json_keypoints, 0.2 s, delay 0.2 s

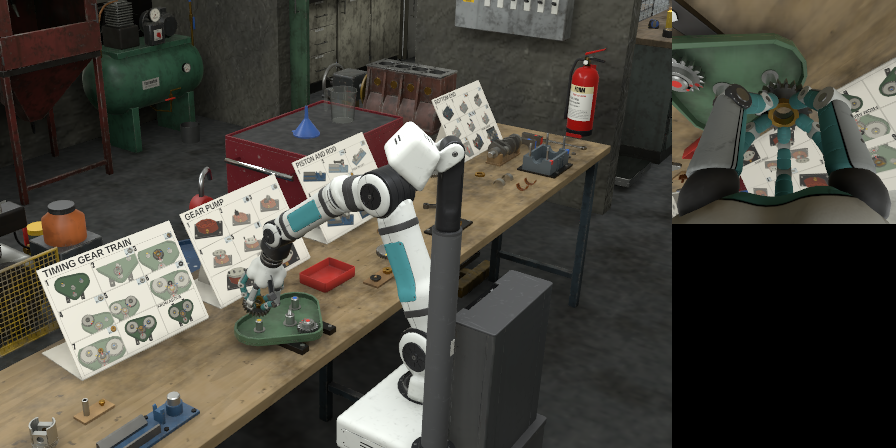R 647 -81 134, 38 -5 -92, 92 -8 39, 31, tips 0 -25 145, 23 -7 145, 13 18 145, -13 18 144, -23 -7 145. Base. Camera -710 1381 1247, 55 -73 -41, -80 -60 0
{"arm": {"points": [601.1, -74.5, 244.4, 624.0, -78.8, 124.0, 670.5, -82.8, 143.6], "thumb": [0.0, -25.0, 145.4], "index": [23.1, -7.4, 145.5], "middle": [13.1, 18.2, 145.1], "ring": [-13.1, 18.1, 144.4], "little": [-22.6, -7.1, 144.8]}, "base": [0.0, 0.0, 0.000]}

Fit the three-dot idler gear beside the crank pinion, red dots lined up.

{"arm": {"points": [612.5, -123.0, 252.5, 615.6, -122.5, 131.2, 649.2, -132.9, 137.2], "thumb": [0.0, -2.9, 132.0], "index": [-8.8, -0.1, 124.5], "middle": [-3.2, -6.5, 126.1], "ring": [4.3, -3.2, 127.4], "little": [6.4, 0.0, 125.8]}}
